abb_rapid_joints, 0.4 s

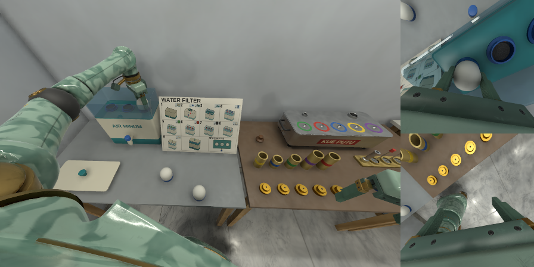R joints 94 72 -88 124 -126 110 -163, 385 -318 271, 0 0 -100, 0 -100 0, 110. L joints 75 57 -58 59 112 -116 -165, 533 526 238, 1 -1 -100, 37 93 0, 56. Torso joints 344. Base. Head 24 48. Camera 136 31 639, 61 27 -74, 41 -91 0
T_ROB_R: MoveAbsJ [93.7,71.7,-87.7,124.4,-126.4,109.8,-162.8], vmax, fine, tool0;
T_ROB_R: g_MoveTo 110.0;
T_ROB_L: MoveAbsJ [74.7,57.0,-57.8,59.2,112.1,-116.2,-164.9], vmax, fine, tool0;
T_ROB_L: g_MoveTo 55.6;
Set_torso [344.3];
Set_base [0.0,0.0,0.0];
Set_head [23.9,47.9];

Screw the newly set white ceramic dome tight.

T_ROB_R: MoveAbsJ [93.6,71.7,-87.7,124.4,-126.4,109.7,-162.8], vmax, fine, tool0;
T_ROB_L: MoveAbsJ [74.8,56.9,-57.9,59.0,111.9,-116.4,-164.9], vmax, fine, tool0;
T_ROB_L: g_MoveTo 68.6;
Set_base [0.1,-0.1,0.0];
